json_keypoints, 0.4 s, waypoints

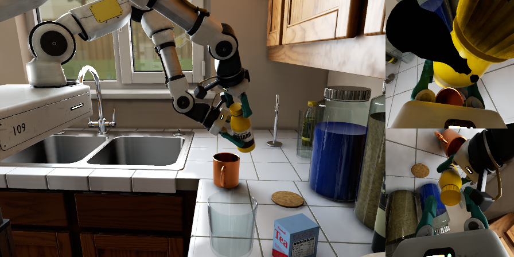R 546 205 272, 24 47 -85, -63 74 24, 54. L 565 254 182, 89 -6 -46, -32 -79 -52, 56. Camera 493 -530 415, -9 96 -27, 100 9 -2
{"right": {"points": [517.3, 148.4, 373.4, 569.1, 177.4, 262.8, 522.7, 232.4, 280.3]}, "left": {"points": [458.3, 261.7, 237.1, 552.5, 224.1, 162.7, 577.1, 283.9, 202.3]}}

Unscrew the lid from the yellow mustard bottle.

{"right": {"points": [517.7, 149.2, 373.5, 552.4, 198.2, 269.1, 539.9, 213.0, 273.8]}, "left": {"points": [458.4, 262.1, 237.1, 554.2, 228.2, 165.2, 575.8, 280.6, 199.8]}}
